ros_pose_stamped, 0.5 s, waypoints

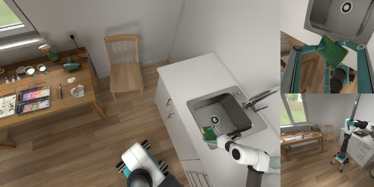R 478 -107 1040, 29 42 -86, -49 -70 -52, 42, tips 0 -16 199, 30 17 199, -28 15 199. Base. Camera 16 41 1966, 29 35 -89, 77 -64 0
pose: {position: {x: 0.4778, y: -0.1067, z: 1.0405}, orientation: {x: -0.920, y: 0.288, z: -0.079, w: 0.256}}
gripper: {position: 0.0421}
thumb: {thumb_x: 0.0000, thumb_y: -0.0162, thumb_z: 0.1987}
index: {index_x: 0.0297, index_y: 0.0166, index_z: 0.1993}
middle: {middle_x: -0.0282, middle_y: 0.0154, middle_z: 0.1990}
base: {forward: 0.0000, left: 0.0000, turn_left: 0.000}

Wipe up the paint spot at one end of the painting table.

pose: {position: {x: 0.4789, y: -0.1037, z: 1.0402}, orientation: {x: -0.920, y: 0.287, z: -0.079, w: 0.256}}
gripper: {position: 0.0271}
thumb: {thumb_x: 0.0000, thumb_y: -0.0133, thumb_z: 0.1980}
index: {index_x: 0.0224, index_y: 0.0135, index_z: 0.1981}
middle: {middle_x: -0.0208, middle_y: 0.0120, middle_z: 0.1974}
base: {forward: 0.0096, left: 0.0593, turn_left: 0.136}
